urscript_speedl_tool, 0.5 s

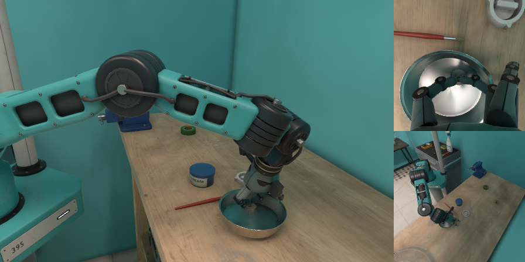R 138 404 556, -14 95 28, 87 -2 50, 4, tips 0 -11 108, 19 81 113, 0 7 109, -19 81 113. Camera 432, 1 37 93, 100 -3 0

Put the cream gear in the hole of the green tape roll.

speedl(in_tool([0.032, 0.004, -0.066, -0.11, -0.03, 0.00]), a=5)
rq_move(255)
set_thumb([0.000, 0.000, 0.000])
set_index([0.000, 0.000, 0.001])
set_middle([0.000, 0.000, 0.000])
set_ring([0.000, -0.010, 0.006])
